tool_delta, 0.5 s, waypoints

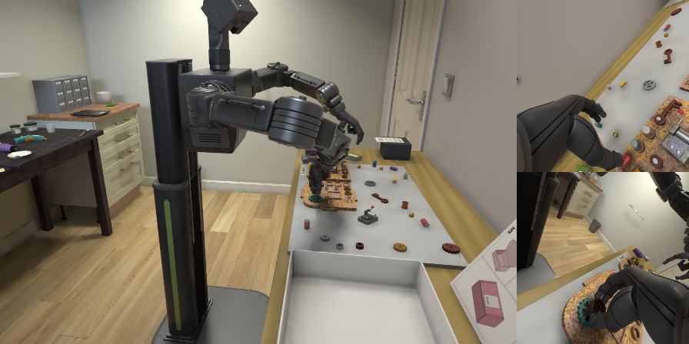R 178 435 1027, 0 100 0, -14 0 99, 20, tips 12 20 105, 20 52 105, 5 54 105, -9 36 47, -18 35 43. L 349 366 1343, 0 100 0, -95 0 33, 58, tips 13 -4 105, 20 -75 106, 5 -75 106, -8 -33 55, -18 -33 49. Base. Camera 1314, 0 35 94, 100 0 0

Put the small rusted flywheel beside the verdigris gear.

R500500505500500500485t501510498i499495498m500495498r500500500l500500500 L500500500500500500499t500500500i501500500m500500500r500500500l501500499
